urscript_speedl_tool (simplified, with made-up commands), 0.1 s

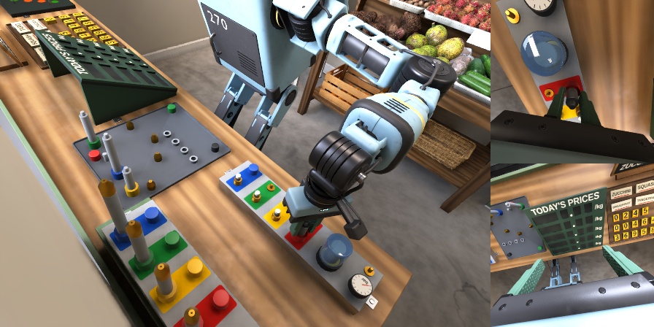R -381 201 837, 0 100 0, -69 0 72, 110. L 182 501 291, 0 100 0, -97 0 -25, 27. Base. Camera 575, 9 73 67, 99 -12 0

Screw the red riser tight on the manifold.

right: speedl(in_tool([0.000, 0.000, 0.000, 0.00, 0.00, 0.00]), a=5)
right: rq_move(0)
left: speedl(in_tool([0.000, 0.000, 0.000, 0.00, 0.00, -2.03]), a=5)
left: rq_move(193)
set_base([0.000, 0.000, 0.00])
